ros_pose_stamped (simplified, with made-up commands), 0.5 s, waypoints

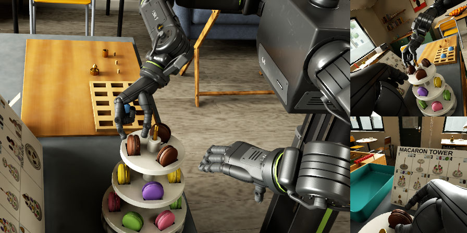R 478 179 238, -5 65 -76, 100 5 -3, 17, tips 12 18 104, 13 59 106, 5 37 59, -8 35 52, -18 34 47. L 337 376 298, -3 -36 -93, -66 71 -25, 81, tips 13 10 103, 18 -89 104, 3 -90 105, -11 -90 102, -24 -88 86. Base. Camera 616 906 804, -24 -79 -57, -97 19 14
right_pose: {position: {x: 0.4780, y: 0.1788, z: 0.2376}, orientation: {x: -0.650, y: -0.677, z: -0.230, w: 0.259}}
right_gripper: {position: 0.0172}
right_thumb: {thumb_x: 0.0123, thumb_y: 0.0181, thumb_z: 0.1044}
right_index: {index_x: 0.0132, index_y: 0.0588, index_z: 0.1057}
right_middle: {middle_x: 0.0049, middle_y: 0.0371, middle_z: 0.0590}
right_ring: {ring_x: -0.0083, ring_y: 0.0346, ring_z: 0.0523}
right_little: {little_x: -0.0182, little_y: 0.0336, little_z: 0.0475}
left_pose: {position: {x: 0.3365, y: 0.3760, z: 0.2977}, orientation: {x: 0.345, y: -0.921, z: 0.166, w: 0.079}}
left_gripper: {position: 0.0806}
left_thumb: {thumb_x: 0.0126, thumb_y: 0.0104, thumb_z: 0.1033}
left_index: {index_x: 0.0177, index_y: -0.0890, index_z: 0.1042}
left_middle: {middle_x: 0.0033, middle_y: -0.0895, middle_z: 0.1052}
left_ring: {ring_x: -0.0105, ring_y: -0.0901, ring_z: 0.1021}
left_little: {little_x: -0.0236, little_y: -0.0879, little_z: 0.0857}
base: {forward: 0.0000, left: 0.0000, turn_left: 0.000}

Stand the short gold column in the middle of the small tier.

right_pose: {position: {x: 0.4665, y: -0.0223, z: 0.2166}, orientation: {x: -0.700, y: -0.650, z: -0.198, w: 0.218}}
right_gripper: {position: 0.0170}
right_thumb: {thumb_x: 0.0124, thumb_y: 0.0185, thumb_z: 0.1044}
right_index: {index_x: 0.0131, index_y: 0.0591, index_z: 0.1057}
right_middle: {middle_x: 0.0049, middle_y: 0.0365, middle_z: 0.0620}
right_ring: {ring_x: -0.0083, ring_y: 0.0335, ring_z: 0.0553}
right_little: {little_x: -0.0181, little_y: 0.0327, little_z: 0.0492}
left_pose: {position: {x: 0.3365, y: 0.3756, z: 0.2978}, orientation: {x: 0.345, y: -0.921, z: 0.165, w: 0.079}}
base: {forward: 0.0001, left: 0.0001, turn_left: 0.000}
